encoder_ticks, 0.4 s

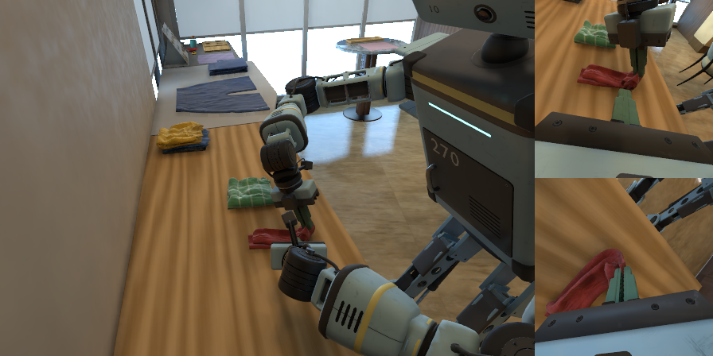R joints 98 38 -91 103 97 -79 10, 414 -123 859, -30 22 -93, -73 57 37, 4. L joints 84 28 -78 86 -60 53 -71, 474 -30 892, -22 -84 -50, -97 26 -1, 0. Torso joints 438. Base. Camera 652 506 1445, -18 -82 -55, -97 24 -4
3158,2482,1016,3218,3156,1151,2164,4,3007,2366,1158,3023,1366,2646,1239,0,438,0,0,2048

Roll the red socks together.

3129,2447,1045,3070,3278,1069,1957,1,3007,2366,1158,3023,1365,2646,1239,3,438,0,0,2048
